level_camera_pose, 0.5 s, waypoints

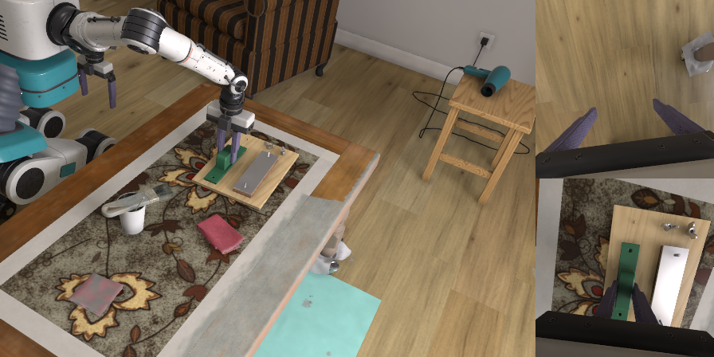R 0 975 1217, 0 100 0, 91 0 -42, 31. L -510 1154 1717, 0 100 0, 87 0 -49, 128. Base. Camera 1528, 8 65 76, 99 -12 0
R500744554500600500591500458031 L372789679500600500587500451128 B500500500

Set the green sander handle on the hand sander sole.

R510731552500600500591500458000 L372788679 B501500500
